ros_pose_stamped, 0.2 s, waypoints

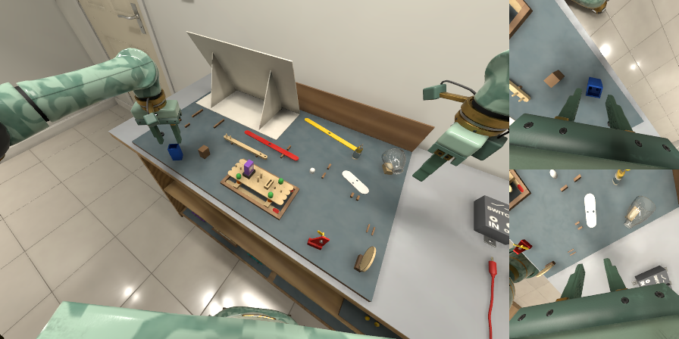R 431 -333 189, 0 0 -100, 69 -73 0, 36. L 565 308 99, 0 1 -100, -16 99 1, 45. Base. Camera 143 7 513, 62 6 -78, 9 -100 0
right_pose: {position: {x: 0.4311, y: -0.3332, z: 0.1888}, orientation: {x: 0.930, y: 0.369, z: 0.000, w: 0.002}}
right_gripper: {position: 0.0358}
left_pose: {position: {x: 0.5650, y: 0.3083, z: 0.0989}, orientation: {x: 0.078, y: -0.997, z: -0.004, w: 0.002}}
left_gripper: {position: 0.0445}
base: {forward: 0.0000, left: 0.0000, turn_left: 0.000}

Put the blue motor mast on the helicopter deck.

right_pose: {position: {x: 0.4310, y: -0.3333, z: 0.1888}, orientation: {x: 0.929, y: 0.370, z: 0.001, w: 0.002}}
left_pose: {position: {x: 0.5655, y: 0.3084, z: 0.0914}, orientation: {x: 0.080, y: -0.997, z: 0.000, w: 0.002}}
